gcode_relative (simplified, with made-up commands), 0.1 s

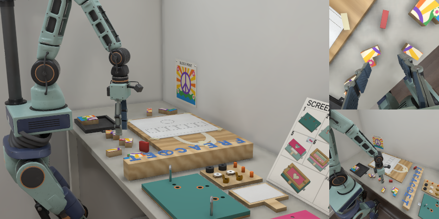R 277 -170 87, -1 1 -100, -57 -82 0, 69. Base. Camera -283 -1800 586, 41 88 -24, 91 -42 -1

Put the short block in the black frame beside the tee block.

G91 G1 X-13.2 Y-15.1 Z-1.4 A0.0 B0.0 C-9.6 S69.2
